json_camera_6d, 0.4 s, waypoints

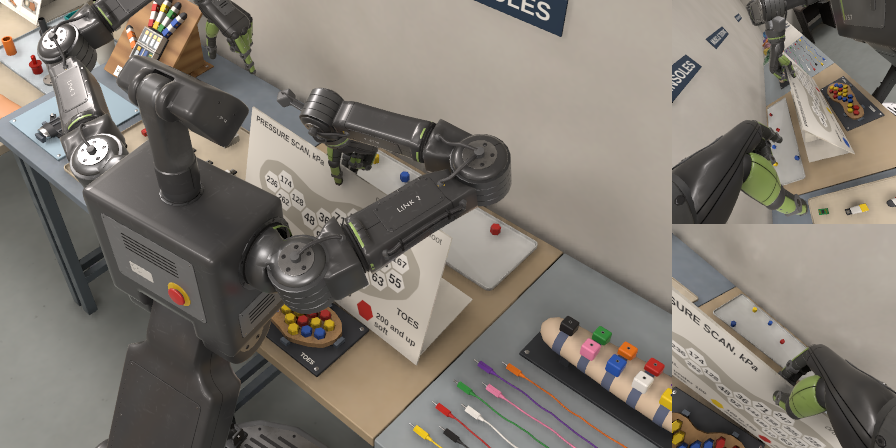R 14 -92 1621, -10 77 63, 64 -43 64, 0, tips 15 37 124, 23 51 125, 6 50 125, -10 43 56, -22 42 51. L -217 -340 1758, 4 70 71, -83 -37 41, 62, tips 15 6 124, 15 -99 126, 6 -44 74, -10 -40 66, -22 -39 60. Base. Camera 1373, -4 -70 -71
{"right": {"position": [0.014, -0.092, 1.621], "rotation": [-0.763, -0.464, 0.449, 0.638, -0.432, 0.637], "gripper": 0.000, "thumb": [0.015, 0.037, 0.124], "index": [0.023, 0.051, 0.125], "middle": [0.006, 0.050, 0.125], "ring": [-0.010, 0.043, 0.056], "little": [-0.022, 0.042, 0.051]}, "left": {"position": [-0.217, -0.340, 1.758], "rotation": [-0.551, 0.605, -0.575, -0.834, -0.370, 0.410], "gripper": 0.062, "thumb": [0.015, 0.006, 0.124], "index": [0.015, -0.099, 0.126], "middle": [0.006, -0.044, 0.074], "ring": [-0.010, -0.040, 0.066], "little": [-0.022, -0.039, 0.060]}, "base": [0.000, 0.000, 0.000]}

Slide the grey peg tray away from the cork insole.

{"right": {"position": [0.045, -0.106, 1.655], "rotation": [-0.763, -0.464, 0.449, 0.638, -0.431, 0.638], "gripper": 0.000, "thumb": [0.016, 0.054, 0.118], "index": [0.022, 0.045, 0.122], "middle": [0.005, 0.042, 0.120], "ring": [-0.010, 0.043, 0.056], "little": [-0.022, 0.042, 0.051]}, "left": {"position": [-0.217, -0.340, 1.758], "rotation": [-0.551, 0.605, -0.575, -0.834, -0.370, 0.410], "gripper": 0.062, "thumb": [0.015, 0.006, 0.124], "index": [0.015, -0.099, 0.126], "middle": [0.006, -0.044, 0.074], "ring": [-0.010, -0.040, 0.066], "little": [-0.021, -0.039, 0.060]}, "base": [0.000, 0.000, 0.000]}
